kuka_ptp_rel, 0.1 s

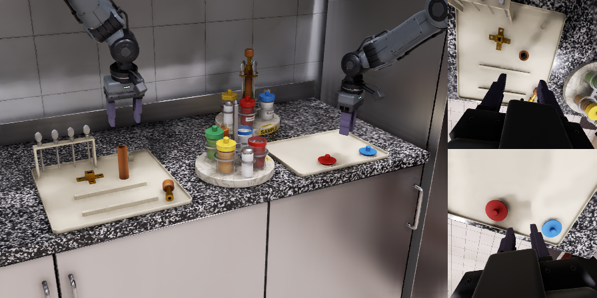R joints -43 9 4 104 -20 -57 -9, 138 -287 942, 4 2 -100, 50 -86 0, 30. L joints 8 76 -67 114 -23 -37 99, 252 375 1041, 21 0 -98, 0 -100 0, 59. Torso joints 776. Base. Camera -1056 720 1522, 83 -41 -39, -44 -90 1

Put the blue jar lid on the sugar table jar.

R: PTP_REL {A1 1.06, A2 0.60, A3 3.20, A4 -2.44, A5 -3.67, A6 1.20, A7 0.48}
